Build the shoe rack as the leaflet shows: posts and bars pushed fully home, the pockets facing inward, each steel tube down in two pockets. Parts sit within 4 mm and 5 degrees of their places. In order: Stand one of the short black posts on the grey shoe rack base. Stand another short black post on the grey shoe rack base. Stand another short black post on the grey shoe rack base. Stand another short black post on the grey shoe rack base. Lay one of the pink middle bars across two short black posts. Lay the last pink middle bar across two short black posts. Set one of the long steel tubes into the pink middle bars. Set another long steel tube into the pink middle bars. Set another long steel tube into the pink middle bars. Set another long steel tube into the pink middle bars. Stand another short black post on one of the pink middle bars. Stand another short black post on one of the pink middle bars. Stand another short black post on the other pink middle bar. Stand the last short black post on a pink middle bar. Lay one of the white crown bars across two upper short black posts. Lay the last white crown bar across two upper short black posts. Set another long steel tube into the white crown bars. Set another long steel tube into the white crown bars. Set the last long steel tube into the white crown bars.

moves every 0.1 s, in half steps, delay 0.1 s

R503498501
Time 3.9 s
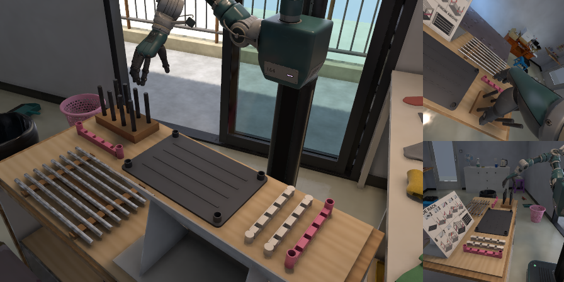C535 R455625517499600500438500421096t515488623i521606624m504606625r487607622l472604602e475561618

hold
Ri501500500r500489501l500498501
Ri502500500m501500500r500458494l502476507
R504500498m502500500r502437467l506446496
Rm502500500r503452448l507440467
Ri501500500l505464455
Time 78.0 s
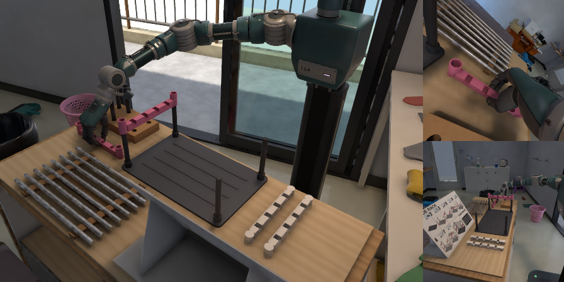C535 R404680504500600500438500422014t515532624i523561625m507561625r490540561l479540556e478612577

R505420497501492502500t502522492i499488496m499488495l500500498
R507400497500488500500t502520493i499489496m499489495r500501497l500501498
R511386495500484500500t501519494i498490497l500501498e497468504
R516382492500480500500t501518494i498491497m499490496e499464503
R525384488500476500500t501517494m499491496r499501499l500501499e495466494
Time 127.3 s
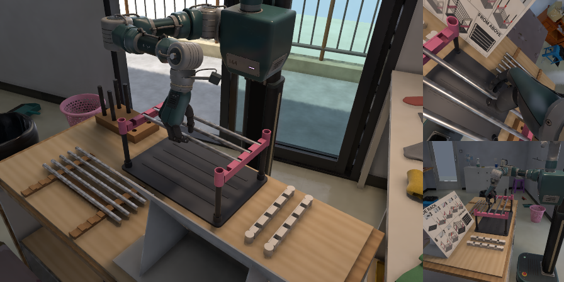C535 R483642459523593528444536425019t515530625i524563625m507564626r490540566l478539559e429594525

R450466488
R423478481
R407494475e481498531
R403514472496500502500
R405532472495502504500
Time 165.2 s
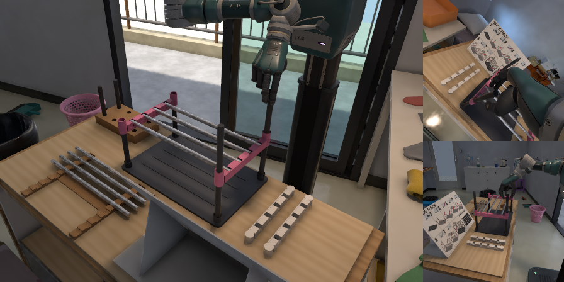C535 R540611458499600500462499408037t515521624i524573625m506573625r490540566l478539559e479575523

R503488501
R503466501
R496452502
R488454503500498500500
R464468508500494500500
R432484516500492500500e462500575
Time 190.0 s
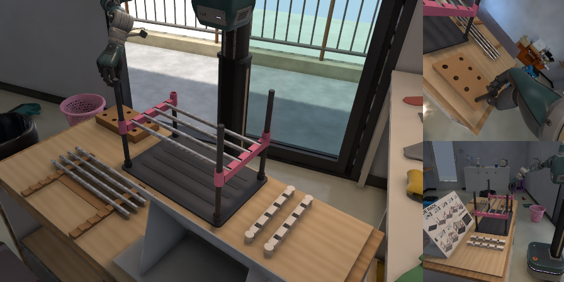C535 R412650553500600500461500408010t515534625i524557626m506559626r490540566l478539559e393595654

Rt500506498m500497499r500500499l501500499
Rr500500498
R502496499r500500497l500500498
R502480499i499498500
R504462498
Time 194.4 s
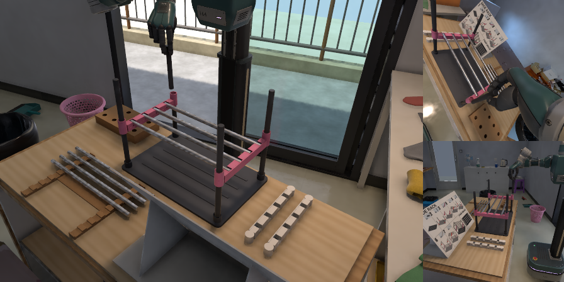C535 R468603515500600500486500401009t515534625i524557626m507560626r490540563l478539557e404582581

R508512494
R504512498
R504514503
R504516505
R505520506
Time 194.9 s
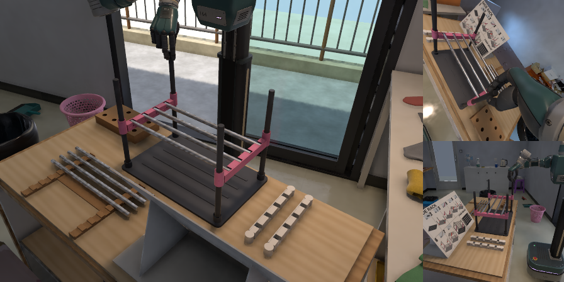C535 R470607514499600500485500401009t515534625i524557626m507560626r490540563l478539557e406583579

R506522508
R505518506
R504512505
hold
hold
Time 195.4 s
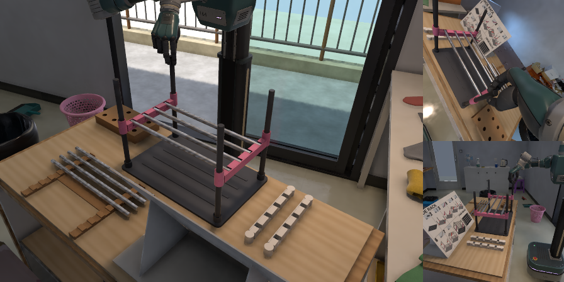C535 R470611515499600500485500401009t515534625i524557626m506560626r490540563l478539557e405586580

hold
Rt501502499i500499499m500498499
Rt500501500i500499500m500499500
Rt500499500i500501500m500501500
Rt500499500i500502500m500502500
Rt500498500i500503500m500503500
Rt500497500i500504500m500503500
Rt500492500i500510500m500508500r500500501l500500501
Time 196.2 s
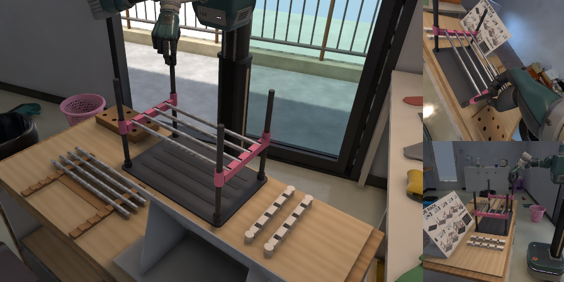C535 R470611515499600500485500401014t515531625i524559626m507562626r490540563l478539557e405587580

Rt500491500i500512500m500509500r500500502l500500502
Rt500494500i500509500
Ri500504500r500500502
Rl501500501
hold
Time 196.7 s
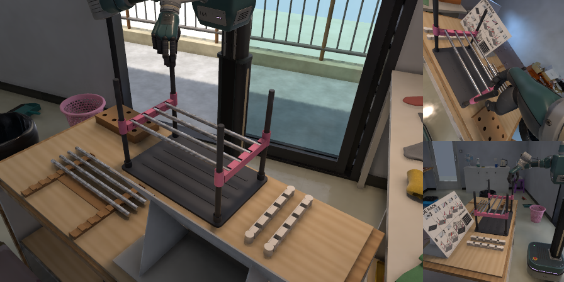C535 R470611515499600500485500401033t515523625i524571626m507571626r490540566l478539559e405587580

R504490498e496490502
R504470498m500499500e500476496
R504454498500496500500
R505448496500492500500
R508454483500486500500
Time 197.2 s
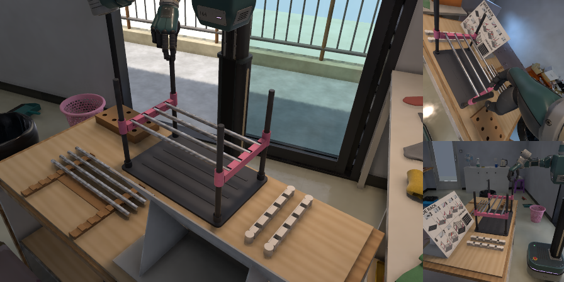C535 R470605515500600500487500401033t515523625i524571626m507571626r490540566l479539560e405583580

R515466462500480500500
R521484446500474500500
R526502437500474500500
R524514442498478501500
R519520456498484501500
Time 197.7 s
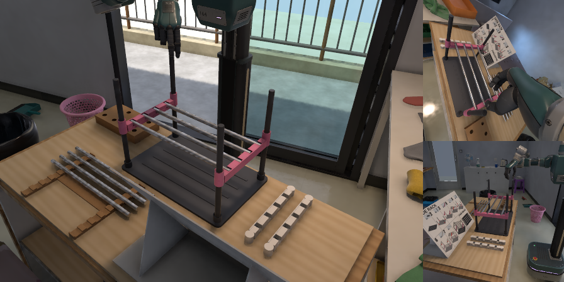C535 R474600504500600501506501400033t515523625i524571626m507570626r490540566l479539560e409580575

R510516475
hold
hold
hold
R504500500
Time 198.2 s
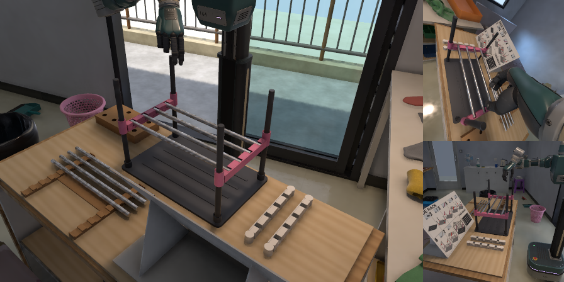C535 R475602499499600500511500401033t515523625i524571626m507570626r490540566l479539560e411582572

hold
B500505500
B501513500
B502523500
B503532500
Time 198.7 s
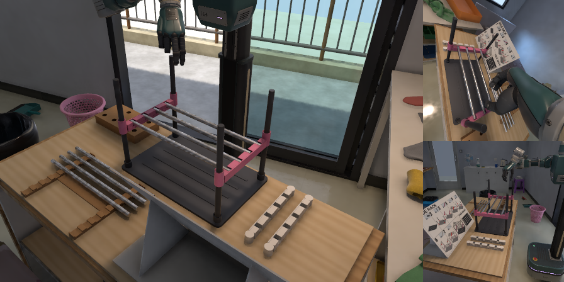C535 R477602497500600500511500401033t515523625i524571626m507570626r490540566l479539560e413582571

B504540500
B504548500
B505554500
B505560500
B506564500
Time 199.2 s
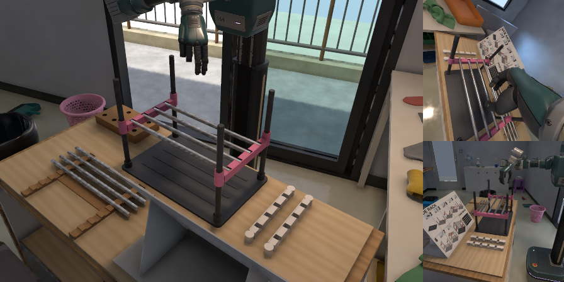C535 R494602481499600500511500401033t515523625i524571626m507570626r490540566l479539560e429582556

B505567500
B506569500
B506569500
B506568500
B505566500
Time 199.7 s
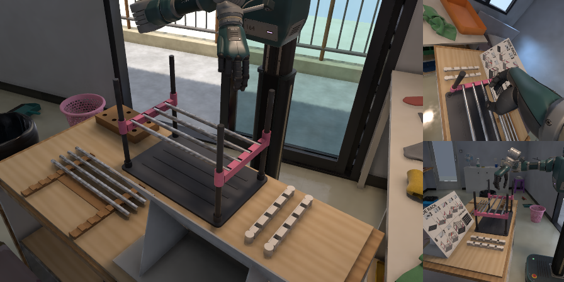C535 R520602457499600500511500401033t515523625i524571626m507570626r490540566l479539560e453582533

B505562500
B505557500
B505551500
B504544499
B503536499
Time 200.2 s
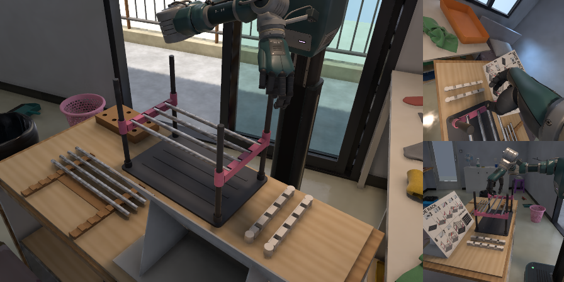C535 R542603437499600500511500401033t515523625i524571626m507570626r490540566l479539560e476582512

B502527500
B502518500
hold
hold
hold
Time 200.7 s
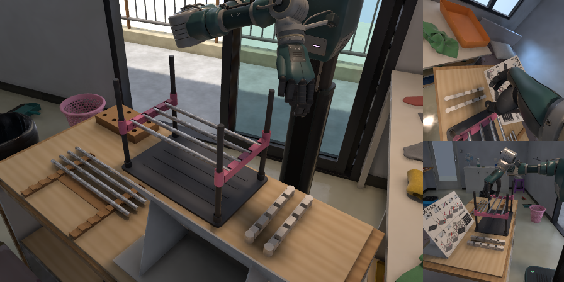C535 R549603430499600500511500401033t515523625i524571626m507570626r490540566l479539560e485582503

hold
hold
hold
R507518492500494500500
R510538484500486500500
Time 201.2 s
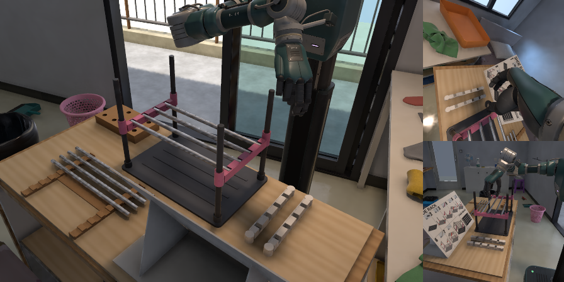C535 R548603430499600500511500401033t515523625i524571626m507570626r490540566l479539560e485582504

R513564476500478500500
R516580468500472500500
R514594465500468500500
R513600463498466501500
R510604469498466501500
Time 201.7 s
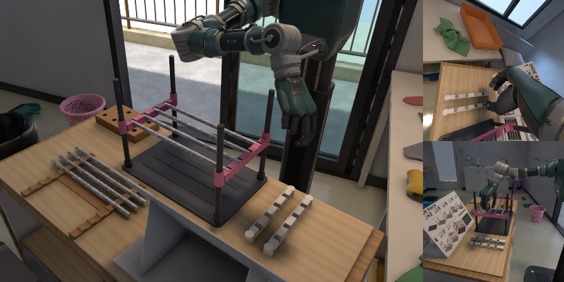C535 R551621423499600500533501406033t515523625i524571626m507570626r490540566l479539560e487592503

R509604472500468500500
R510604473499468498500e522542496
R511606477500466500500e527542496
R510604480498466501500e531544495
R512604483498468501500
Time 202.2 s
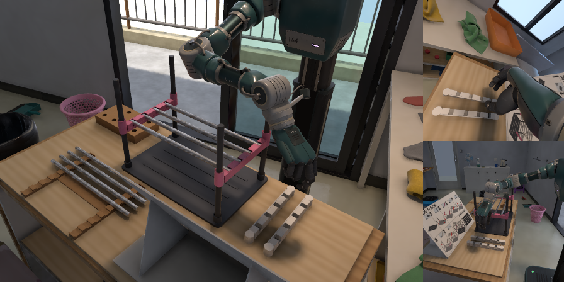C535 R553648416499600501560502420033t515523625i524571626m507570626r490540566l479539560e493604503

R508598485497470499500
R507588490499474498500
R504566494500480500500
R501544497498486501500
R502524499498492501500
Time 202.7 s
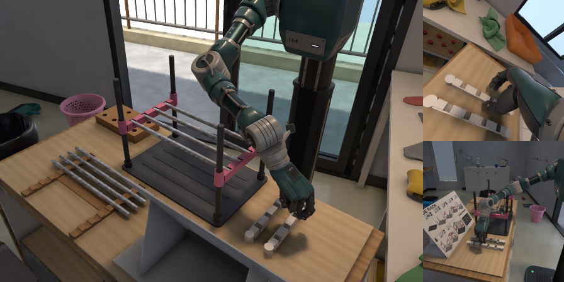C535 R554670413499600501576501435033t515523625i524571626m507570626r490540566l479539560e502614501

R501514502
hold
hold
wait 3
R499498503
hold
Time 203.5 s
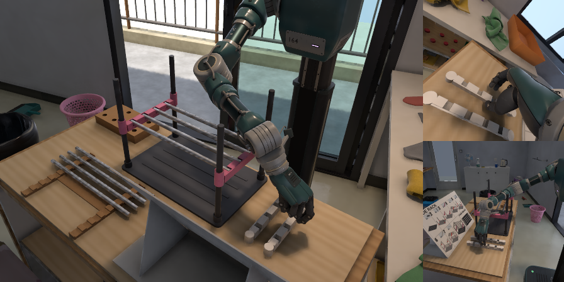C535 R554673413499600500578501437033t515523625i524571626m507570626r490540566l479539560e503616501

hold
R500500500
hold
hold
R504506503500498500500
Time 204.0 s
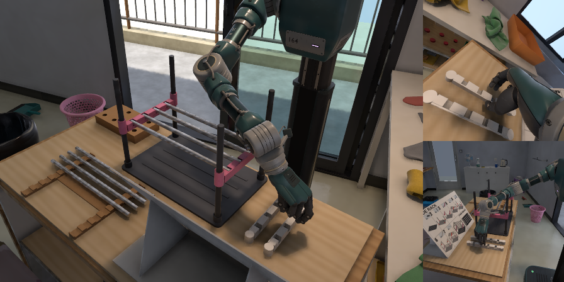C535 R554673413499600500578501437033t515523625i524571626m507570626r490540566l479539560e503616501

R504514503
R503522501
R503524501
R503524501
R503522501
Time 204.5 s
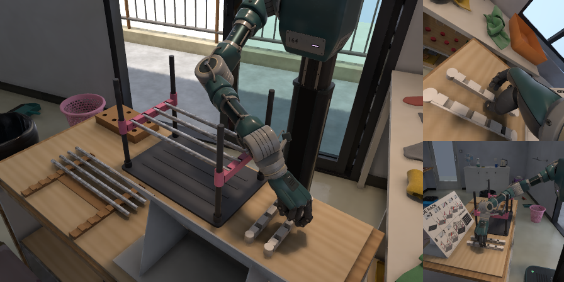C535 R554677413499600500578501438033t515523625i524571626m507570626r490540566l479539560e505617501

R501516502
R501510502
hold
hold
hold
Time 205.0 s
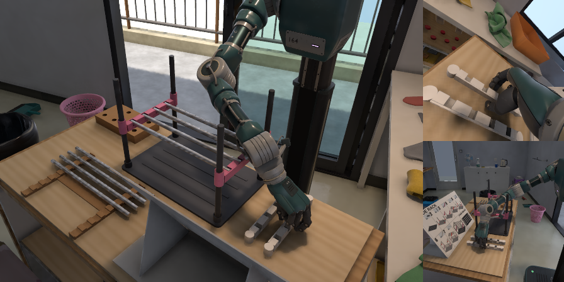C535 R554680413499600500578501438033t515523625i524571626m507570626r490540566l479539560e506619501

R501500502t500507500i500493500m500493500
R501502502t500512500i500488500m500489500
Rt501511497i499494498m500494498r500500499l500500499
Rt500501499i500497499m500498499r499500500l500500501
Rt501509497i499494498m499495498r500500499l500500499
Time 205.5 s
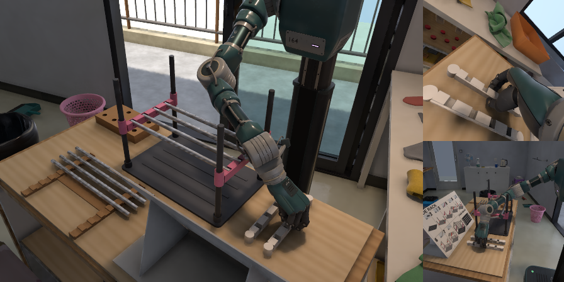C535 R554681413499600500578501438017t515531624i524564625m507563625r490540566l479539559e506619501

Rt502520494i498487497m499489496r500500497l500500498
Rt504533486i497483494m499483493
Rt505538482i497481492m499482491r500500497l501500497
Rt504535484i498482493m499484492r500500497
R503494501t504532486i498483494m499485493r500500497l501501498
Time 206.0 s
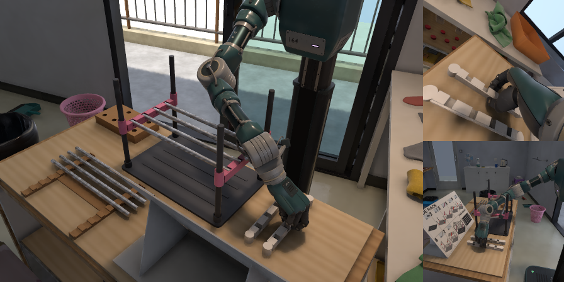C535 R554681413499600500578501438014t515532624i523561625m506561625r490540562l479539556e506619501

R501476502t503529488i498485495m500486494r500500497l500501498
R500452500t503526490i497487496m500488495r500500497l500500498e484474494
R498422501t503523492i498489496m500489496l500500498e474460492
R497400504t502520493i498490496m500490496r500501498l500501498e470454492
R492388506t502518494i499491497m500491496e466452494
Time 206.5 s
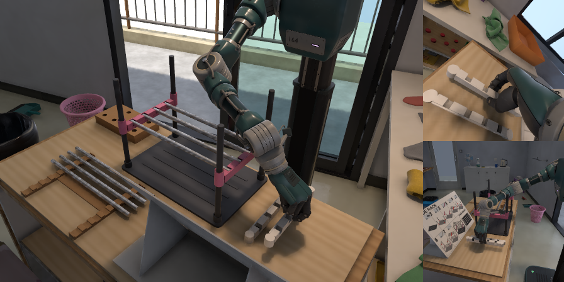C535 R553669413499600500578501438014t514532624i523561626m506561626r490540558l479540553e503615501

R487384506t502516495i499492497m500492496r500501499l500501499e467448496
R482384508r499501499l500501499
R477384513t502517495
R472386515t502519494i499491497m499491496r500501499
R468388517t502521493i498490497r500501499
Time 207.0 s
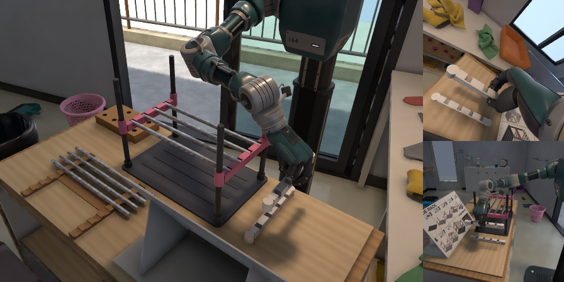C535 R549640415499600500578501437015t514531624i524561625m507561625r490542557l478542551e494602501

R461392520e468444508
R456396525e467442513
R448398531
R444404535
R438412542t502519494i499490497r500501500
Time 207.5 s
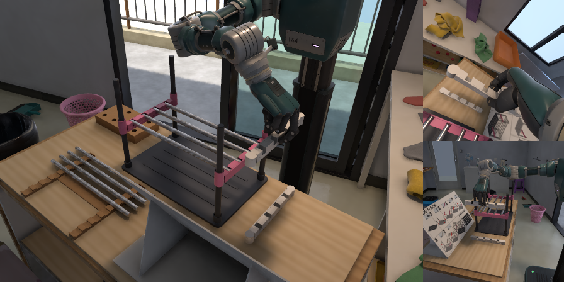C535 R537613421499600500578500437015t514532624i523561625m506561625r490542556l478542551e485588504

R433418547
R426430554
R422440559
R419456567
R419468571t502518494i499491497m500492497e460492570
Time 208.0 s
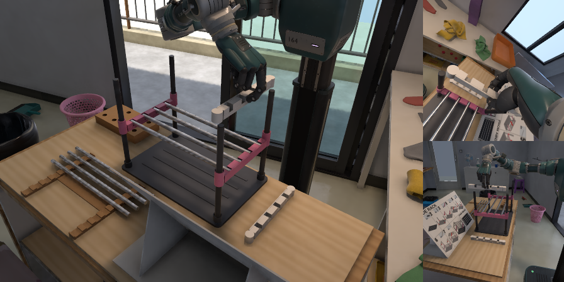C535 R518595434500600499578500437015t514531624i524561626m506561625r490543556l478542551e475581516

R416482575e460494576
R417492577
R417500578
R417504578t502517494i498492497
R417512578t502517495
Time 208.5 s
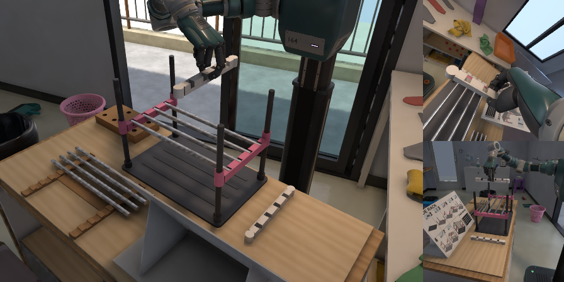C535 R496592454500600499578500437015t514531624i524561626m507562625r490543556l478542551e465581536

R417512577
R417512577t502518494i499491497e488506578
R414512576t502519494m499491496e492502577
R414512576e495496569
R416510575
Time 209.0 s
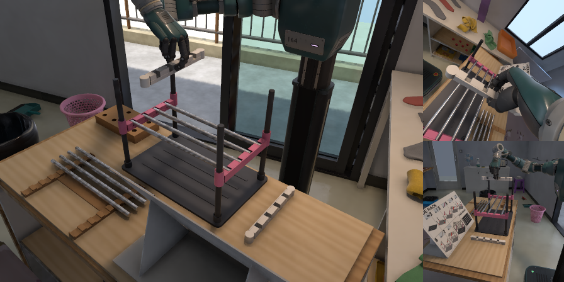C535 R474596474500600500578500437015t514531624i524561625m506562625r490543556l478542551e462583556

R418508574
R423508571
R439506557
R458504542
R476502524
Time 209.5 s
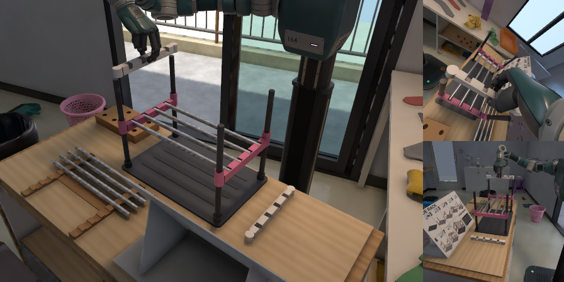C535 R455598491500600500578500437015t514531624i524561625m506561625r490543556l478542551e462583570

R489500514
hold
hold
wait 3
R506498499
hold
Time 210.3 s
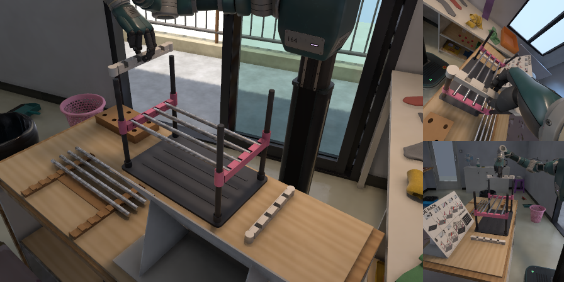C535 R452598494500600500578500438015t514531624i524561625m506561625r490543556l478542551e462583572

hold
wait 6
R506506504500502500500
R507516506497504499500
R507516506497504499500
R504512503
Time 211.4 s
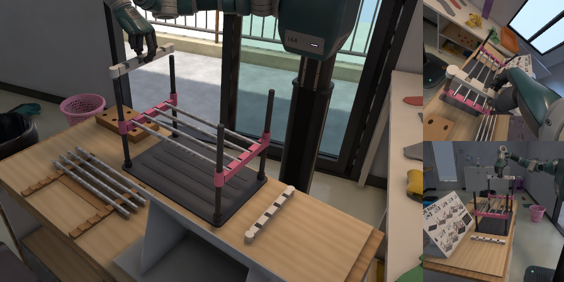C535 R453600494500600500577500437015t514531624i524561625m506562625r490543556l478542551e462584574

R504508500
R504510500
R503510501
R503510501
hold
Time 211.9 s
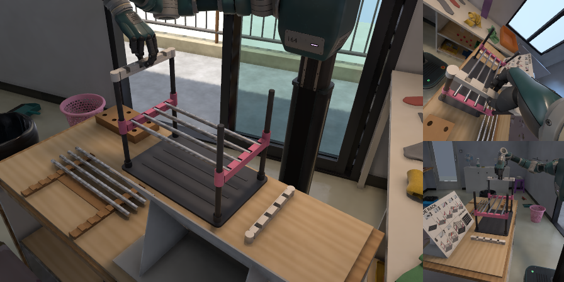C535 R453603494500600499577499436015t514531624i524561625m506561625r490543556l478542551e463585576

hold
hold
R503504501
R503510501499502503500
R503514501
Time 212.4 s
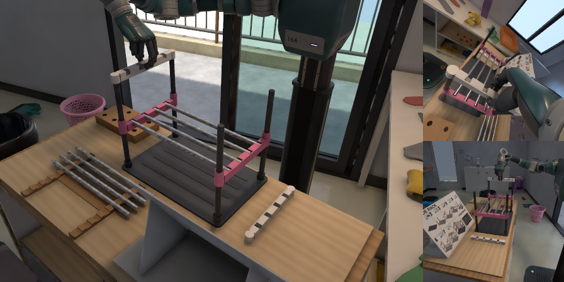C535 R453605494500600499577499436015t514531624i524561625m506561625r490543556l478542551e463585576

R504512500
R504510500
R504508500
hold
hold
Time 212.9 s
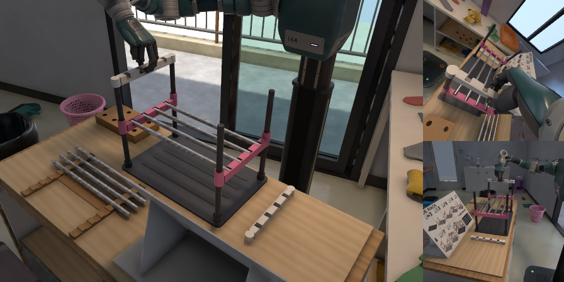C535 R453608494499600499576500435015t514531624i524561625m506561625r490543556l478542551e463586577

hold
Rt501510497i499495498m500495498
Rt501500500i500500501m500499500
Rt500499500i500501500m500501500
Rt500499500i500502500m500502500
Rt500499500i500502500m500502500
R503502501t500498500i500503500m500503500
Rt500493500i500508500m500508500r500498503l501498502
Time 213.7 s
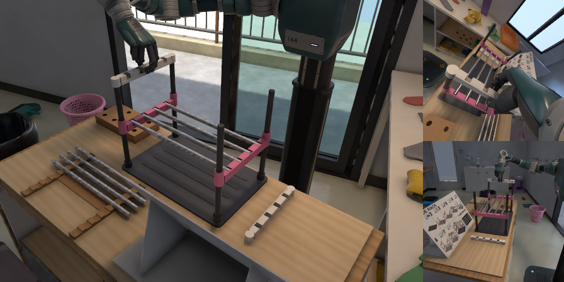C535 R453608494499600499576500435019t514529624i524563626m506564625r490543556l478542551e463586577

Rm500507500r500497504l501497503
Rt501496500r500498507l500498505
Rl500499504
Rr500500504
Rl501500502
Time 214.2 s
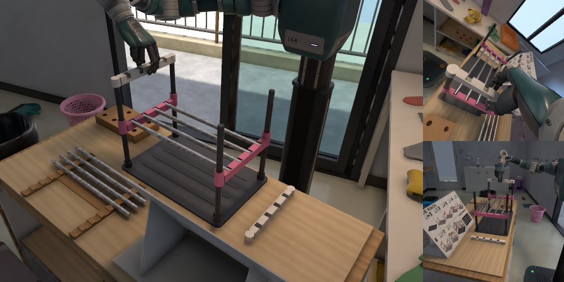C535 R453608494499600499576500435033t515523624i524571626m506571626r490540563l478539556e463586577

R504486500r500500502
R504464500l500500502e496484491
R510450493501498502500e494478483
R521450479504498505500
R542462458506498504500
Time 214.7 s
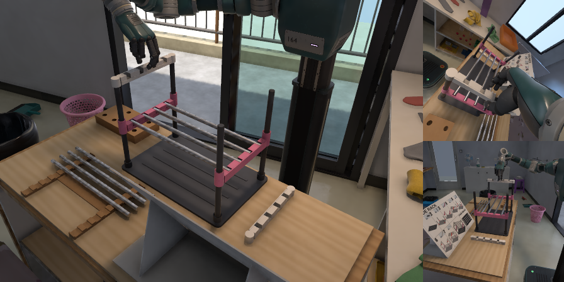C535 R453603494499600499576500435034t515522624i524571626m506571626r490540566l479539559e463584576

R563472437507500506500
R577484424505500506500
R583492417505498506500
R584500416504498505500
R584506419
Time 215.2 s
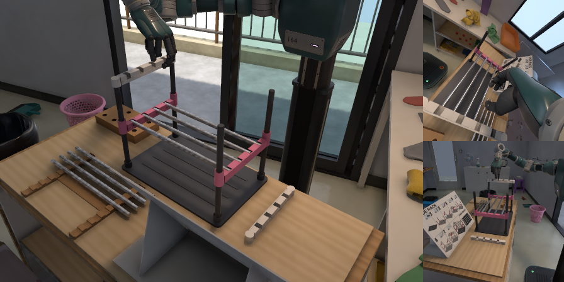C535 R467596478494600504577507436034t515522625i524571626m506571626r490540566l478539559e461582560

R584510421502500504500e510500427
R584514421503500505500e515498423
R584516419503498505500e519496418
R584522421502498504500e524500418
R583524422502500504500
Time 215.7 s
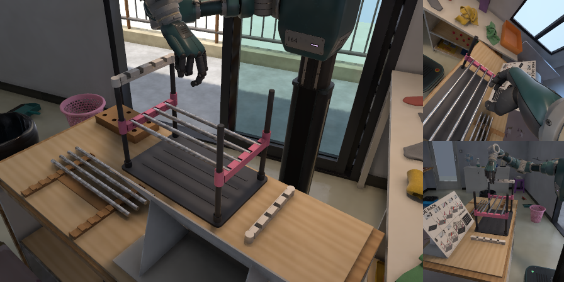C535 R488599457491599508577512437034t515522625i524571626m506571626r490540566l478539559e464582539

R582528424502500504500
R582532426502500504500
R583540428502500504500
R581546431
R579554437
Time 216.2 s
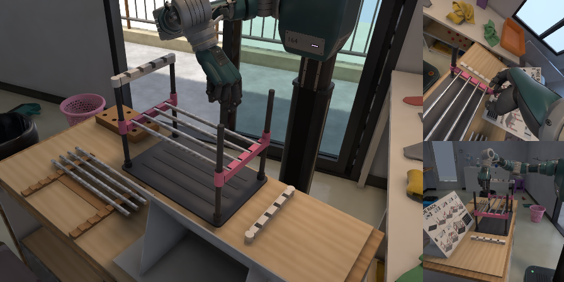C535 R508607438488599510577516438034t515522625i524571626m506571626r490540566l478539559e473583519

R577562442e543522447
R574572450e542526454
R556560465
R530532484
hold
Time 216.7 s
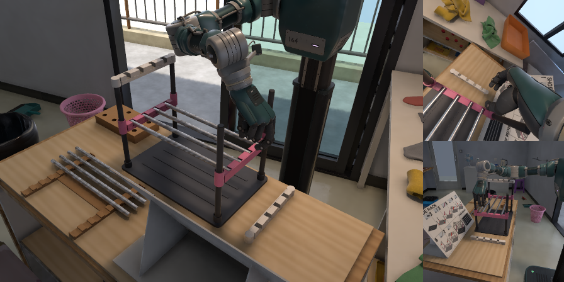C535 R526623423487599511577517438034t515522625i524571626m506571626r490540566l478539559e484589506

hold
hold
hold
R526538490m500499500
R549576482
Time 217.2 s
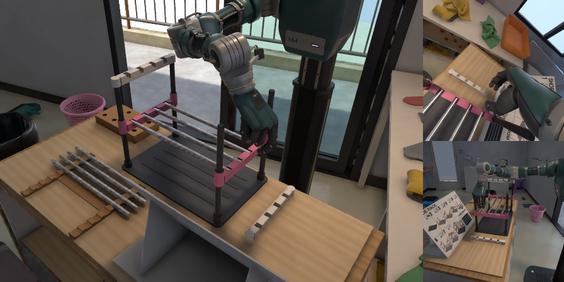C535 R526624423487599510577516438034t515522625i524571626m506571626r490540566l478539559e484590505

R560602481
R551602487
R543606498
R539606504e524548500
R535604508
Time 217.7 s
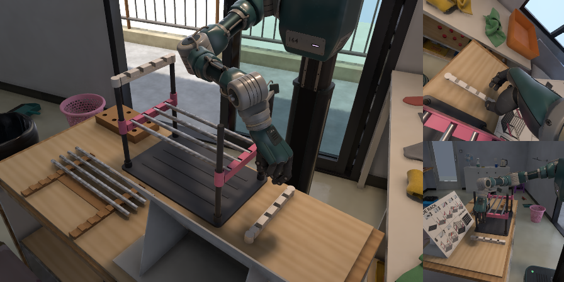C535 R537647419487599510577517438033t515522625i524571626m506571625r490540566l478539559e492602502

R529600511
R523580511
R517556508
R511532504
R506518504
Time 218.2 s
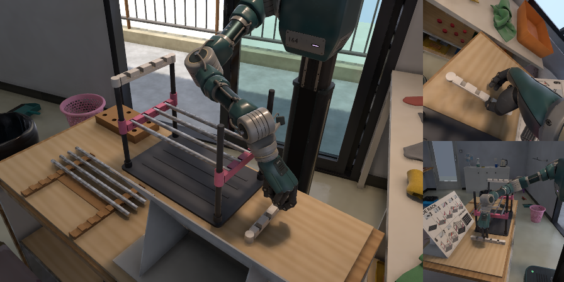C535 R544670421487599510577517438033t515522625i524571626m506571625r490540566l478539559e497612504

R504508503500500500500
R501502502
hold
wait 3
R501500502
R499500503
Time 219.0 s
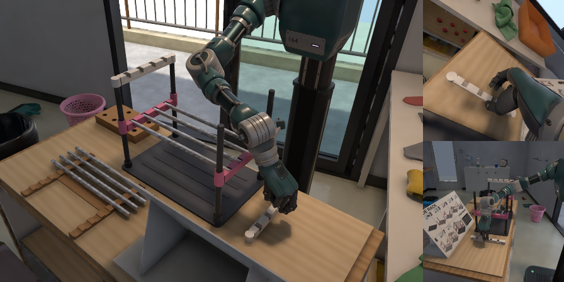C535 R544672422487599510577516438033t515522625i524571626m506571625r490540566l478539559e498613504

hold
hold
hold
R502506499
R500514500
R500522500
